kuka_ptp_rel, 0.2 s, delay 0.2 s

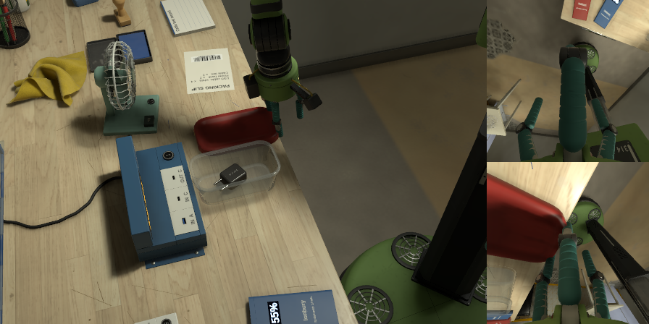R joints -17 106 -58 119 -108 20 -75, 143 -439 924, -10 10 -99, -96 -26 7, 58. L joints 110 12 -89 79 -72 98 -111, 477 -1 1290, 0 0 -100, 0 -100 0, 102. Torso joints 909. Camera 887 -85 1761, -55 -34 -76, -50 87 -2

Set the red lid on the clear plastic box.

R: PTP_REL {A1 4.37, A2 4.92, A3 -3.77, A4 5.72, A5 -7.47, A6 -0.12, A7 7.87}
R: GRIP(50.4)
L: PTP_REL {A1 0.00, A2 0.13, A3 0.02, A4 0.14, A5 0.01, A6 -0.02, A7 0.02}
